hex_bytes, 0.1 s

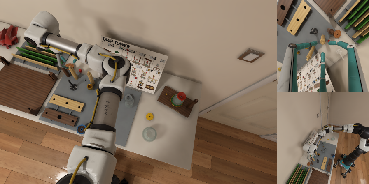R -327 800 488, 0 100 -1, 9 1 100, 46, tips 0 -29 199, 25 15 199, -26 15 199. Base. Camera 1001, 10 92 37, 99 -10 0

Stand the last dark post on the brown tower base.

89581C807800800800BB9800800800800800800800800800800800800
